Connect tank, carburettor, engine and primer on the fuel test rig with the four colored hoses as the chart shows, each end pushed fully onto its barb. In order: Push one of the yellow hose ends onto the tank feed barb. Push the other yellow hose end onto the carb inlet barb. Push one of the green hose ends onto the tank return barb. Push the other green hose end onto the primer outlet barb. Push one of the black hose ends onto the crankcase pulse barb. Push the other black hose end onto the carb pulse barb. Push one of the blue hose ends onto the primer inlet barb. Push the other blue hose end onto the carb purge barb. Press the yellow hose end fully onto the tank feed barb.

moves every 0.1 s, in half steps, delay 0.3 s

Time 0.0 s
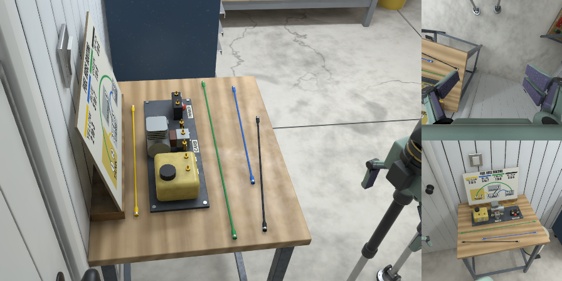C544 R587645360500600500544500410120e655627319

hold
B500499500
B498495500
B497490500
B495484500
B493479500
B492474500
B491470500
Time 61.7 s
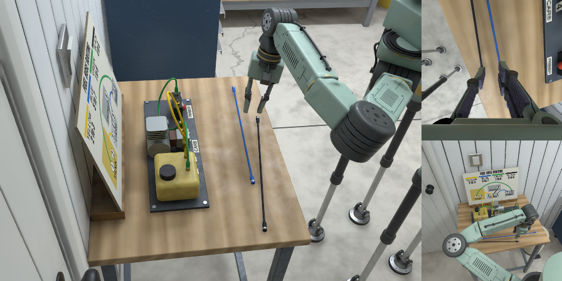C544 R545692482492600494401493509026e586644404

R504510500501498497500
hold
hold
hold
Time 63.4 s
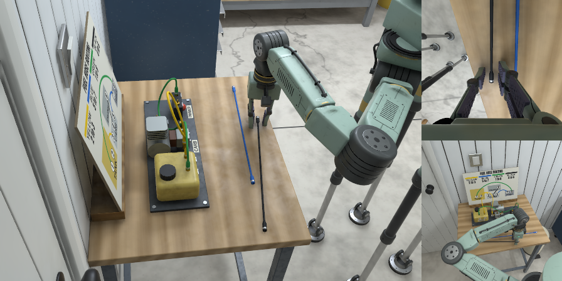C544 R547704481500600500400500503026e588653401

hold
hold
hold
hold
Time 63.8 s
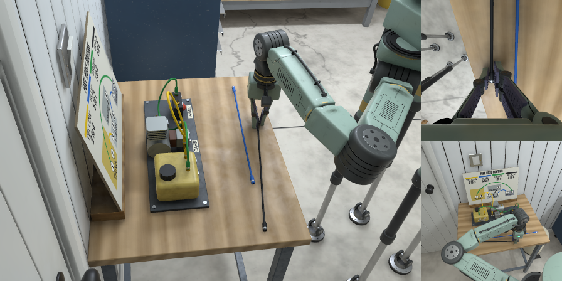C544 R547704481500600500400500503009e588653401

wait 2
R498486501498502501500
R496472505498504505500
R484454517491510516500e480458517
R471442531483516527500e462434536
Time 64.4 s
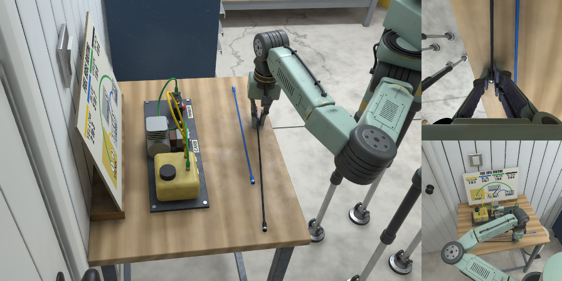C544 R547704481500600500400500503009e588652402

R456438546475524538500e448420552
R448444550472530545500e448424559
R436448550469532548500e452426566
R430452544469530548500e462432565
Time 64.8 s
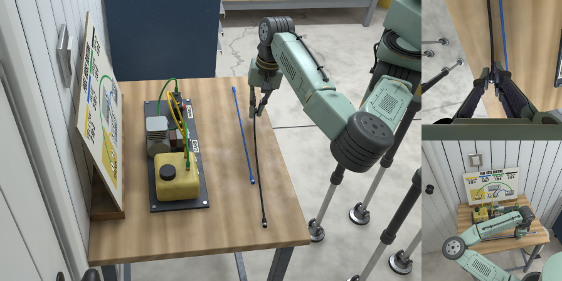C544 R542693486486599492402487513009e581640408

R418452532467526549500
R410454514469524548500e478474539
R403462488465522546500e486498516
R401474462463520540500e495514496
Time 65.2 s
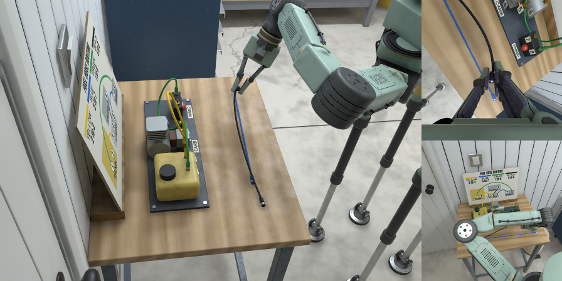C544 R528682496450584477417461540009e572625422

R406484443455520535500e506514486
R417494433451520531500e512520476
R425500427447520528500e517522473
R428506425446518526500e519532463
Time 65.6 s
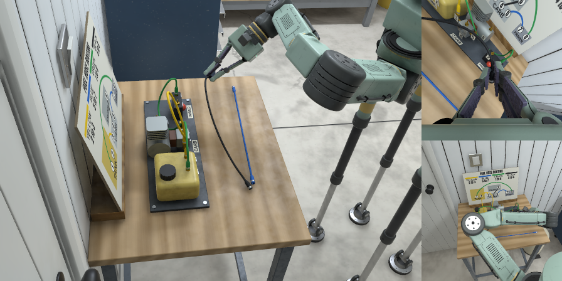C544 R508675493424557468438453563009e570626423

R433510425445518525500e521542462
R440514430449518523500e523538463
R448518440456514519500
R458520450466510513500
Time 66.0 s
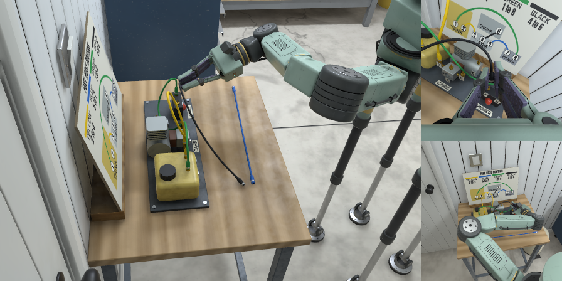C544 R492674478411527463456471585009e573632417

R471518468480508509500
R482516478488504504500
R493510490
hold
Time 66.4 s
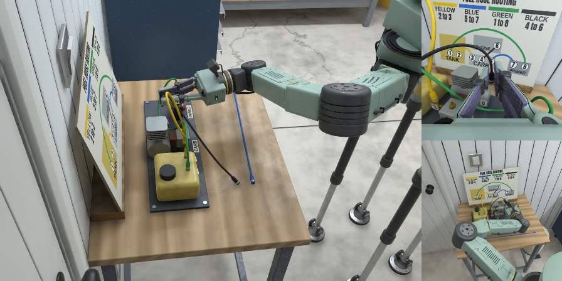C544 R481677467406505467467493594009e576635414

hold
hold
R499502498
hold
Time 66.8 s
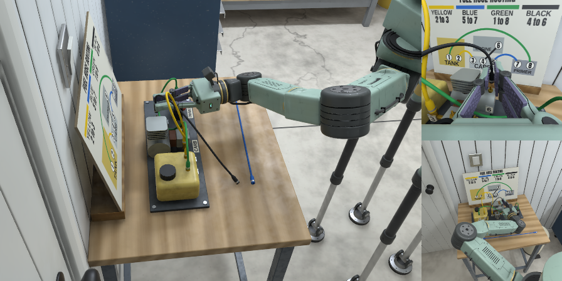C544 R480679465405503468468496595009e576635414

hold
hold
hold
hold
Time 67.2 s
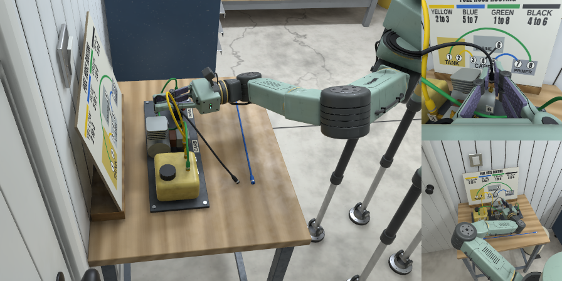C544 R480679465405503468468496595009e576636414

R502504499498500501500
R503508501497500499500
R501510502
R500510500
